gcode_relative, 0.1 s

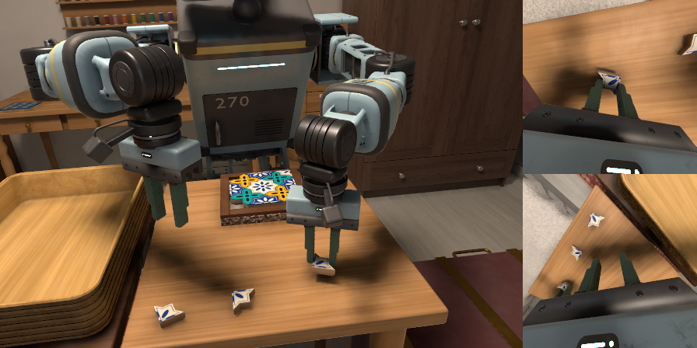R 619 -196 148, 0 -2 -100, -62 -79 2, 34. L 635 43 39, 0 0 -100, -41 -91 0, 26. Base. Camera 1103 -120 432, -89 13 -43, 16 99 -5

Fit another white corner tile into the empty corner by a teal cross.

T2 G91 G1 X-10.8 Y-5.8 Z11.6 A0.0 B0.0 C0.5 S14.3
